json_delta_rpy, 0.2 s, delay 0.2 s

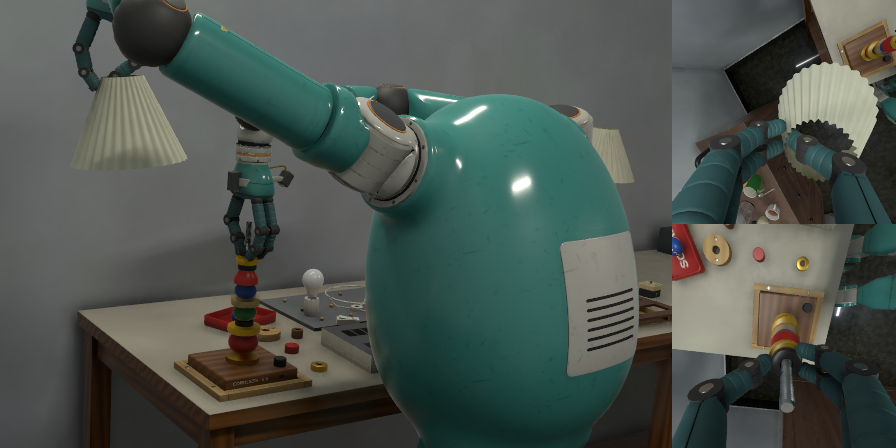R 372 148 227, 1 1 -100, -100 0 -1, 23, tips 0 -20 145, 12 20 146, -12 21 146. L 390 423 502, 13 17 -98, -61 -76 -22, 0, tips 0 9 145, 12 -6 146, -12 -6 146. Base. Camera -885 1181 601, 70 -69 -19, -69 -72 7

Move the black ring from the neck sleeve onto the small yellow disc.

{"right": {"grip": 0.26, "thumb": {"thumb_x": 0.0, "thumb_y": -3.5, "thumb_z": 0.3}, "index": {"index_x": 0.0, "index_y": 3.2, "index_z": 0.1}, "middle": {"middle_x": 0.0, "middle_y": 3.2, "middle_z": 0.2}}}
